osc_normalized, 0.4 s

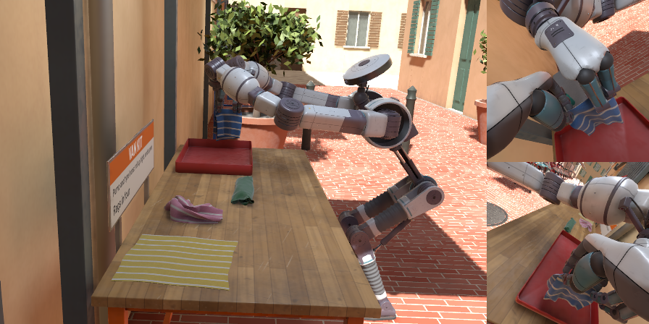R 794 -47 1075, 0 5 -100, 0 100 5, 0, tips 22 50 151, 29 69 153, 5 70 154. L 889 -45 1073, 0 -5 -100, 1 100 -5, 0, tips 23 -50 151, 29 -70 153, 6 -69 153. Base. Camera 808 2457 1459, -2 -97 -26, -100 1 4

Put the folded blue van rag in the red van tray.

[-0.017, -0.002, -0.038, 0.000, 0.000, 0.000, 0.99, 0.000, 0.000, 0.000, 0.000, 0.000, 0.000, 0.000, 0.000, 0.000, -0.021, -0.004, -0.038, 0.000, 0.000, 0.000, 1.00, 0.000, 0.000, 0.000, 0.000, 0.000, 0.000, 0.000, 0.000, 0.000, 0.000, 0.000, 0.000]
